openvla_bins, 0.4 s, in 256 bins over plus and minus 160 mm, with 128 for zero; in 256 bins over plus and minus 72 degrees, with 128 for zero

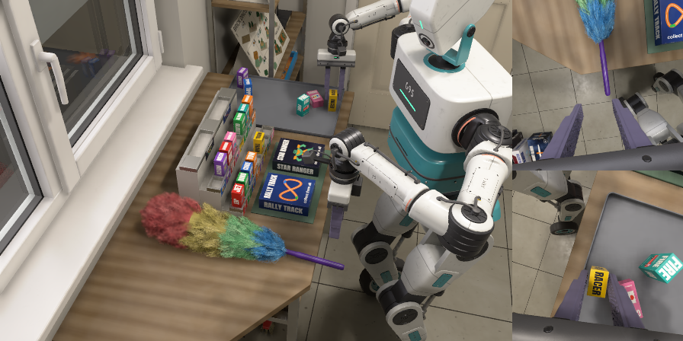R 276 -267 2064, -1 86 51, -100 -5 7, 34. L 198 134 1421, 0 74 68, 25 -65 71, 50. Base. Camera 1255, -1 -74 -67

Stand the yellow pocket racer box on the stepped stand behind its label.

128 128 128 128 128 128 64 128 128 128 128 128 128 100 128 128 128
